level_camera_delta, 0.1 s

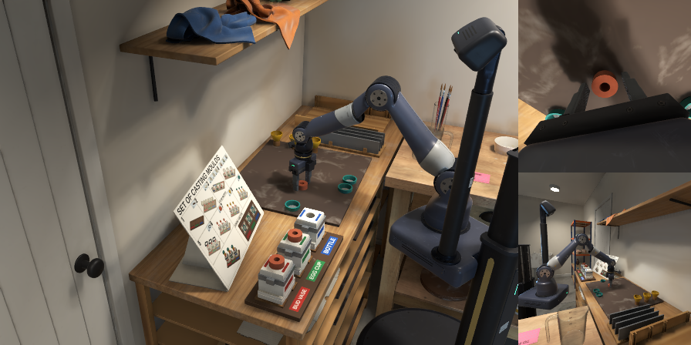R 157 1016 1670, 0 100 1, 69 0 73, 62. Base. Camera 1050, 0 50 87, 100 1 0

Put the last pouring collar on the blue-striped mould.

R500501500500500500460
